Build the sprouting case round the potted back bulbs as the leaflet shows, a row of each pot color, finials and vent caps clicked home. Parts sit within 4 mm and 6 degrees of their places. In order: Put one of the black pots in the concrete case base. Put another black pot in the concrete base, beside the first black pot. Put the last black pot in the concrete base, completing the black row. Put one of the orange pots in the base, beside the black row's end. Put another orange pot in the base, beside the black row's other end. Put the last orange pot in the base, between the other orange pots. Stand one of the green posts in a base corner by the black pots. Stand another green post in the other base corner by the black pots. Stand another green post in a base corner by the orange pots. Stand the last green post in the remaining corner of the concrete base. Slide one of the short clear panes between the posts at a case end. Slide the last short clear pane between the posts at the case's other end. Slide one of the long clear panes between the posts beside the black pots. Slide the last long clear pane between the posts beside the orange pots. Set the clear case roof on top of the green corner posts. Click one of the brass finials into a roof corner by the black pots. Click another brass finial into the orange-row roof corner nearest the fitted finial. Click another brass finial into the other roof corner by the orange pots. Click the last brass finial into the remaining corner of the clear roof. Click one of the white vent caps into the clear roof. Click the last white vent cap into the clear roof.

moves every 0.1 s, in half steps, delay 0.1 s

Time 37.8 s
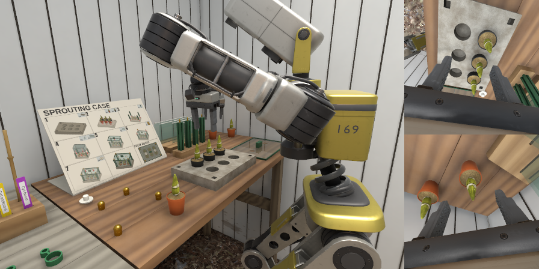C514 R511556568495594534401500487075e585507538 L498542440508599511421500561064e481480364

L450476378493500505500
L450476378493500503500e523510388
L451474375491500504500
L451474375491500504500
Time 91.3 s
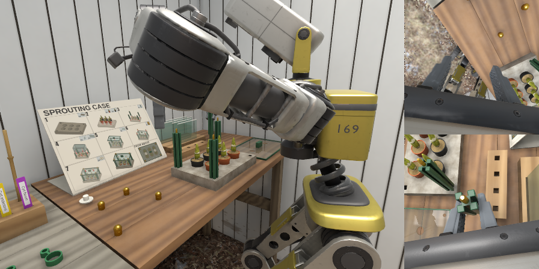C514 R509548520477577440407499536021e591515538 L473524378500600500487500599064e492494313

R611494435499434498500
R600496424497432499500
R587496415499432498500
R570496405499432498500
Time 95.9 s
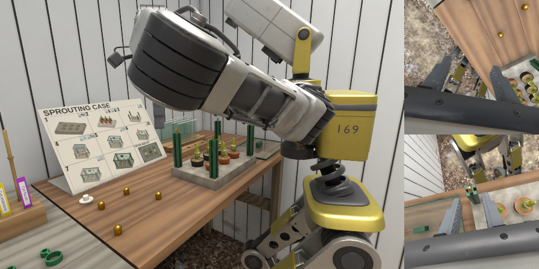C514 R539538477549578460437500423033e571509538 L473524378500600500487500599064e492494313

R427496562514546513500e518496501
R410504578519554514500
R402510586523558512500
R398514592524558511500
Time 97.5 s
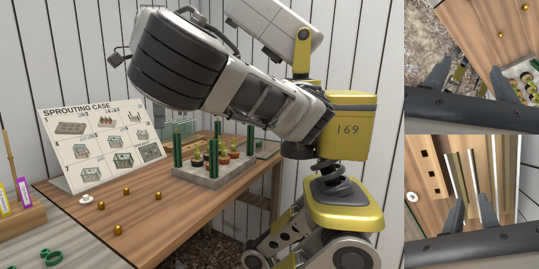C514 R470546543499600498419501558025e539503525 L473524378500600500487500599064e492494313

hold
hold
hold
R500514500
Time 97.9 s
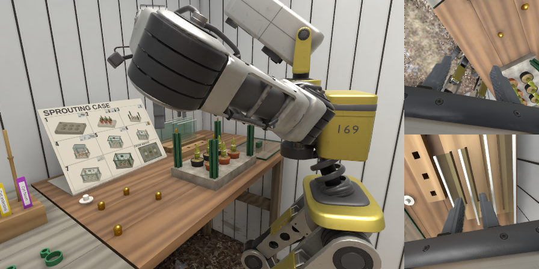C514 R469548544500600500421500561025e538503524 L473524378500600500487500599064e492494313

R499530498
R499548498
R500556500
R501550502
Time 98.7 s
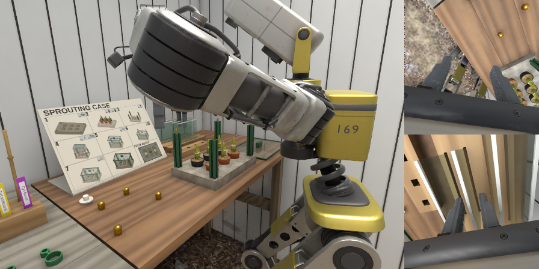C514 R469562543500600500421500561025e539508526 L473524378500600500487500599064e492494313

R501500502500500500475
hold
hold
hold
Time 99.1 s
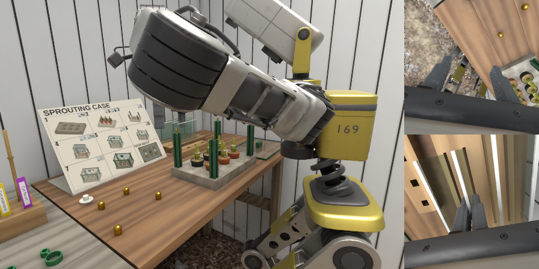C514 R469562544499600501421499561004e539508526 L473524378500600500487500599064e492494313

hold
hold
R501486497
R501470497
R501454497499502498500
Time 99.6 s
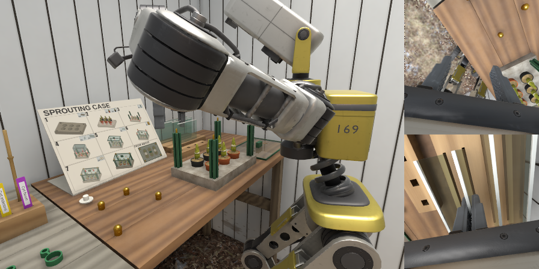C514 R469559544499600501421499561003e539507526 L473524378500600500487500599064e492494313

R503442497499504498500
R502422495499512498500
R501402493500518500500
R503386481500522500500
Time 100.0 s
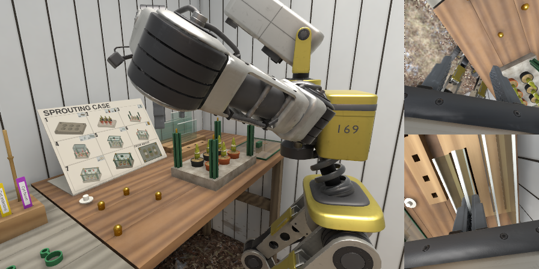C514 R469543543500600500426500567003e538500523 L473524378500600500487500599064e492494313

R506382469500526500500
R509388450500532500500
R512400432500536500500
R516418410500540500500e517452488
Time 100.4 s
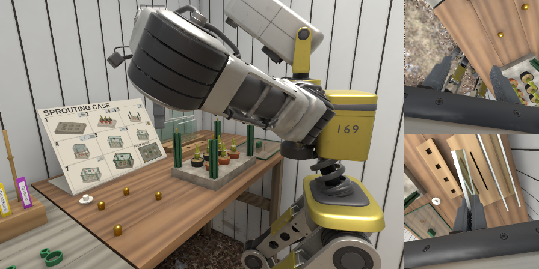C514 R471520533500600500443500582003e538490519 L473524378500600500487500599064e492494313

R520438395500542500500e528444490
R523458386499542498500e528448488
R522470379497542499500e519460488
R521480378497542499500e512470486
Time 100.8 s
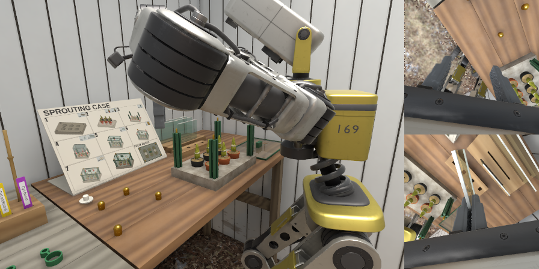C514 R475510512500600501467499594003e542481517 L473524378500600500487500599064e492494313

R522484375498542501500
R522488375500542500500
R522490375500542500500
R522494373497542499500
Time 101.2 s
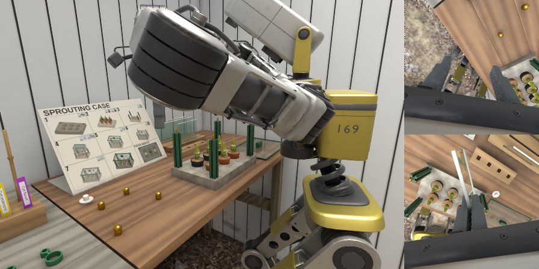C514 R480506486500600501497499600003e543475513 L473524378500600500487500599064e492494313

R523496372497542499500e489466455
R522500375498542501500e490464446
R522504375498542501500e488466442
R522512375498544501500
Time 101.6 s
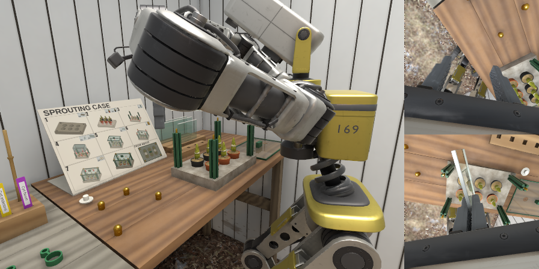C514 R485506459500600501528499596003e541467504 L473524378500600500486500599064e492494313

R521520382500544500500
R517532403500538500500
R512542427498530501500
R507542460497520499500e483508486
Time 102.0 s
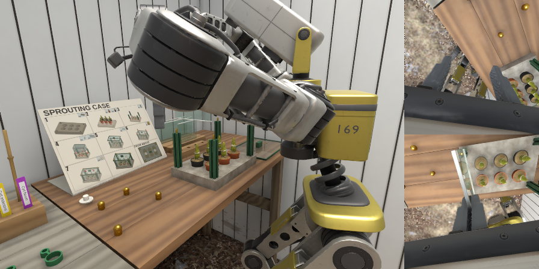C514 R489511436500600501555499584003e537462491 L473524378500600500487500599064e492494313

R502532484497510499500
R499518498
R500506500
hold
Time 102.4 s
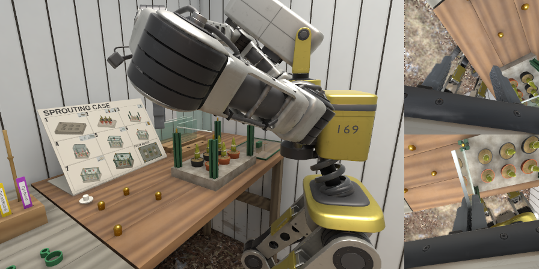C514 R490517433500600500561500580003e535463489 L473524378500600500487500599064e492494313

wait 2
R500502500
R500504500503500501500
R501506502
R501508502
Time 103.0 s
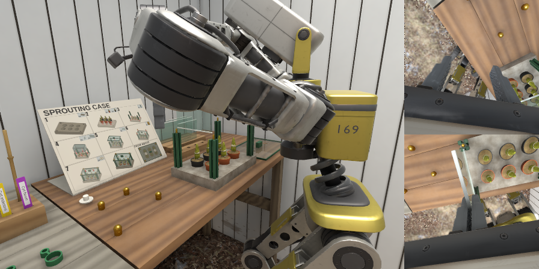C514 R490518433500600501560499580003e535463489 L473524378500600500487500599064e492494313

R500510500
R498510501
R500510500
R500510500
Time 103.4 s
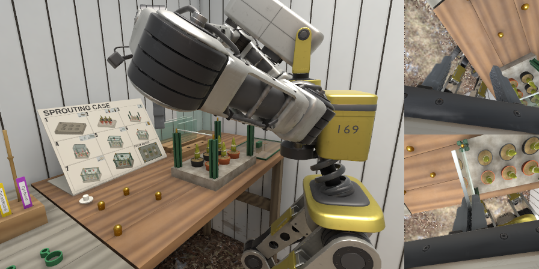C514 R490520433500600501561499580003e535464489 L473524378500600500487500599064e492494313

R500510500
R500510500
R500510500
R500508500
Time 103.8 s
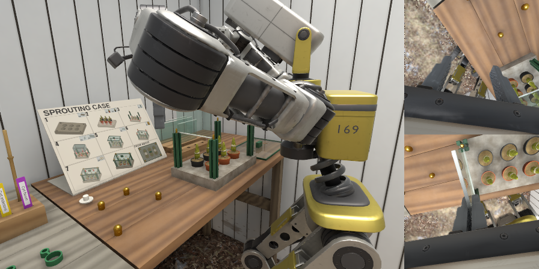C514 R490523433500600501560499580003e534465490 L473524378500600500487500599064e492494313

R500506500
R500504500
R500502500
hold
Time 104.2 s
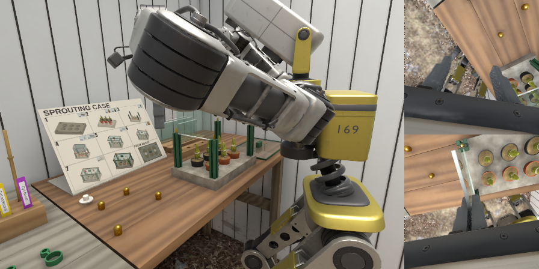C514 R490524433500600501561500580003e534465490 L473524378500600500487500599064e492494313

hold
R500514500
R500528500
R500548500
R500562500
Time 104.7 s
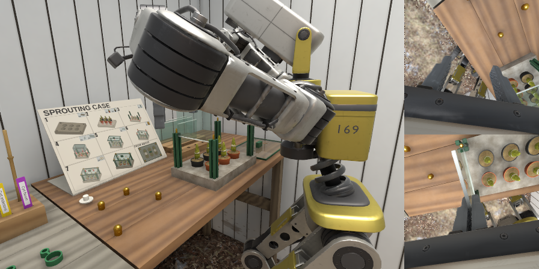C514 R490528433500600501561500580003e532466490 L473524378500600500487500599064e492494313

R500570500
R500570500
R500568500
R500566500
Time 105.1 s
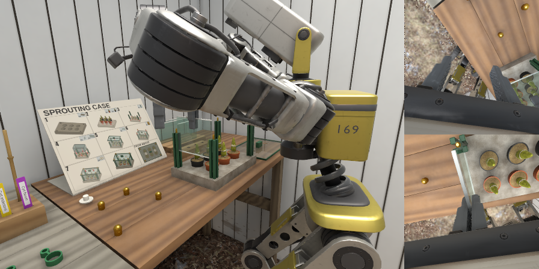C514 R490541433500600501560499580003e529470491 L473524378500600500487500599064e492494313

R502554499
R500538500
R500524500
R500516500
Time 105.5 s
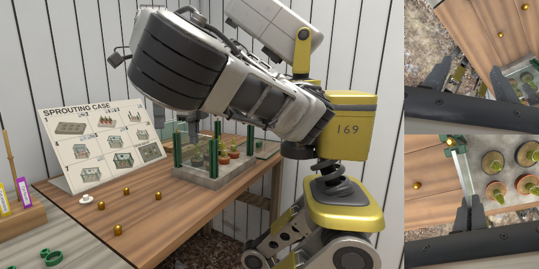C514 R490553433500600501560499580003e526474490 L473524378500600500487500599064e492494313

hold
R500502500
hold
hold
R500500500500500500512
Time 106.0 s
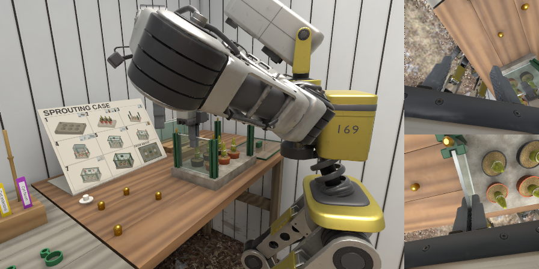C514 R490555433500600501560499580003e525475490 L473524378500600500487500599064e492494313

hold
hold
hold
R500492500
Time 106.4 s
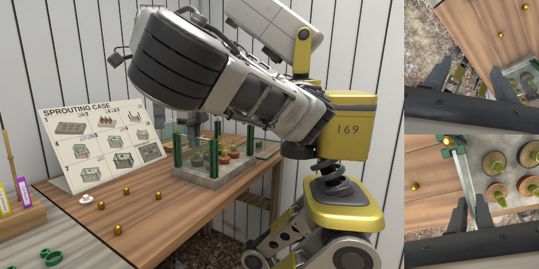C514 R490555433500600501560499580015e525475490 L473524378500600500487500599064e492494313

R500480500
R500462500
R500446500
R499446509500496500500
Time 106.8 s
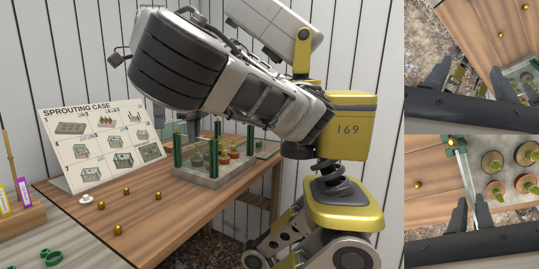C514 R490549433500600501560499580015e526473491 L473524378500600500487500599064e492494313

R498460525499486498500
R494472551497474499500e521502539
R488484579497464497500
R487492601498456496500
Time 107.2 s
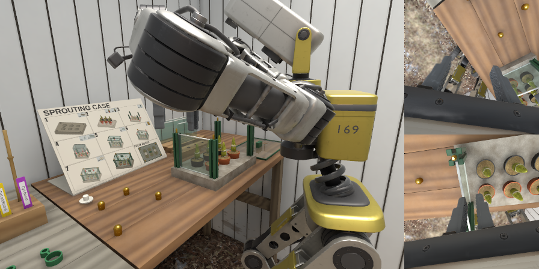C514 R489541440500600500549500587015e530472496 L473524378500600500487500599064e492494313

R484498616500452496500
R485502622500448496500
R486504624499448494500
R486504624499448494500
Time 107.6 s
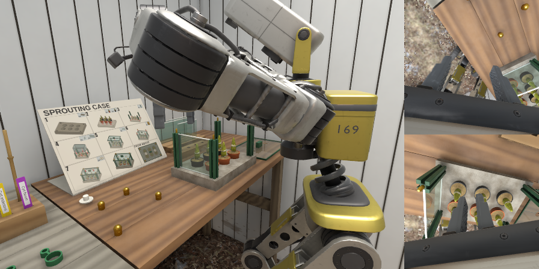C514 R486541465504600499515500599015e537479511 L473524378500600500487500599064e492494313

R483504623500448496500e528526540
R483504623503448497503
R484504625502448495500
R484506625502448495500
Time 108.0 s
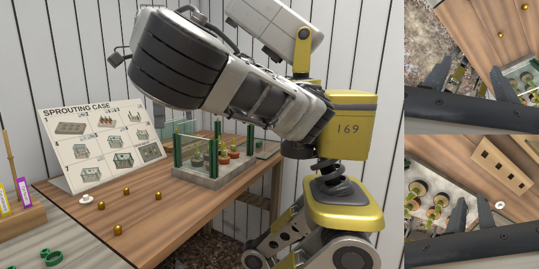C514 R482541492508600502477500597018e543486521 L473524378500600500487500599064e492494313

R484504625503448497500
R483504623505448496504
R482508621505448496500
R485514611505452496500e494512501
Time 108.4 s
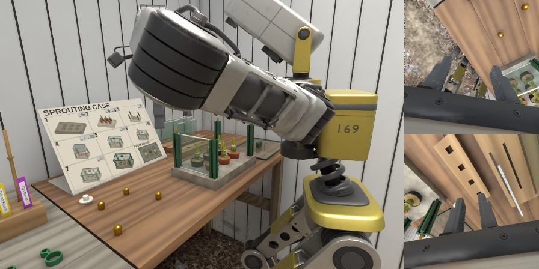C514 R479542518510599507443500582022e545491525 L473524378500600500487500599064e492494313

R486518595504458498500
R487518566504468500500
R492520536503480501500
R496516515502488499500
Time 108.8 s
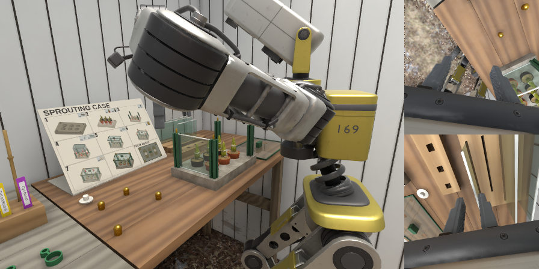C514 R477546536509599511423500564022e544494525 L473524378500600500487500599064e492494313

R498508505
hold
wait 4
R499498498
hold
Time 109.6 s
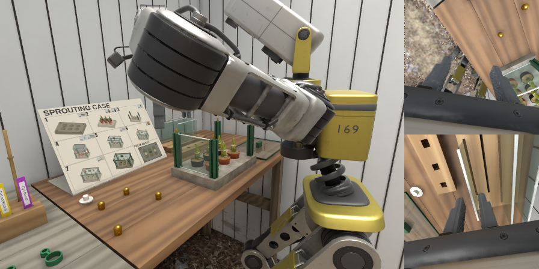C514 R476548537509599512421500561022e543496525 L473524378500600500487500599064e492494313

hold
hold
R502516499
R503532501
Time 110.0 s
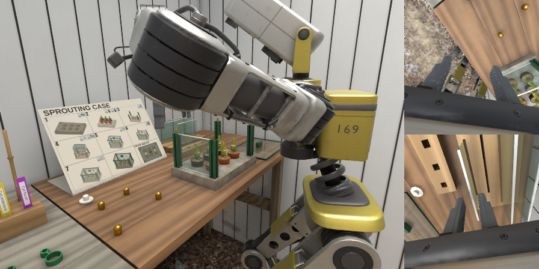C514 R476548537509599512421500561022e543495525 L473524378500600500487500599064e492494313

R503550503
R504558505
R503552503
R501534502
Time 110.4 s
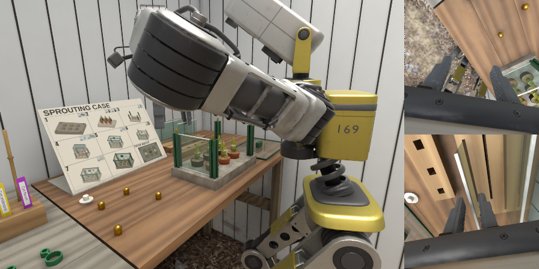C514 R477559538509599512421500561022e544499527 L473524378500600500487500599064e492494313

R499516503
R501506502
hold
R500500500500500500478
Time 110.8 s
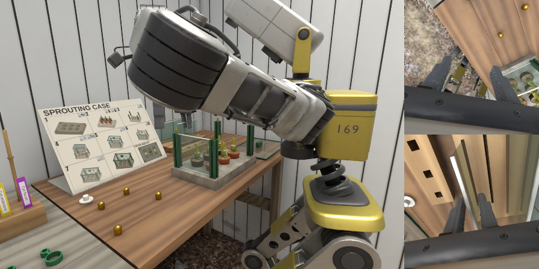C514 R477562538509599512421500561022e544501527 L473524378500600500487500599064e492494313

hold
hold
hold
hold
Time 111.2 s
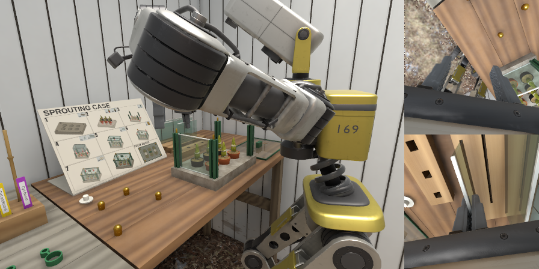C514 R477562538509599512421499561003e544501527 L473524378500600500487500599064e492494313

hold
R503486497
R503470497
R505454496499504498500
R509446492499510498500
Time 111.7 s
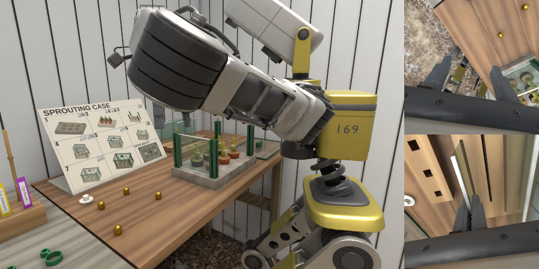C514 R477559538508599512421499561003e544500527 L473524378500600500487500599064e492494313

R523436477497524499500
R535426461500538500500
R553418447500550500500e539456505
R564414436499558498500
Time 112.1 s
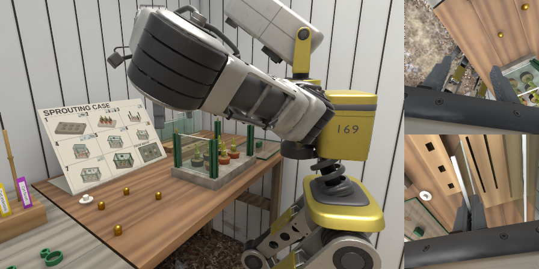C514 R481546534511599510432500573003e548495528 L473524378500600500487500599064e492494313

R570414431499564498500
R572418425500566500500
R577424421500566500500
R582430417499566498500
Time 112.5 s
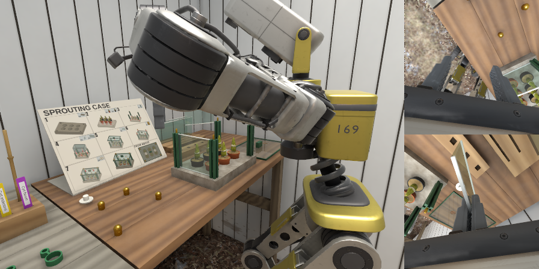C514 R497526517514599504477499597003e561485529 L473524378500600500487500599064e492494313

R583442414497566499500e552474499
R586452411497566499500e556476500
R588466410499566498500e554480499
R584478412499562498500
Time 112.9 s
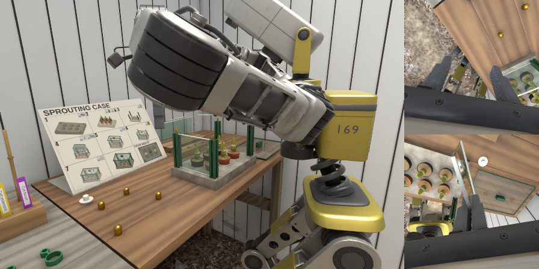C514 R513516501514599498519500598003e569482529 L473524378500600500487500599064e492494313

R569494427497554499500
R552506445497544499500
R531516467499528498500
R513522484499514498500
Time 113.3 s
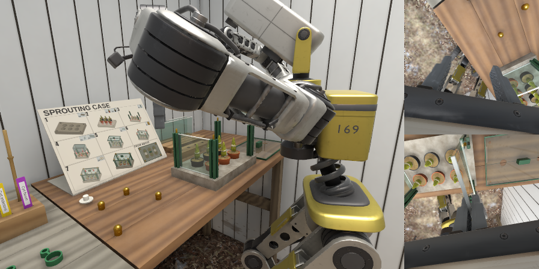C514 R528514486512599492555500583003e578480529 L473524378500600500487500599064e492494313

R502516495
R500506500498502501500
hold
hold
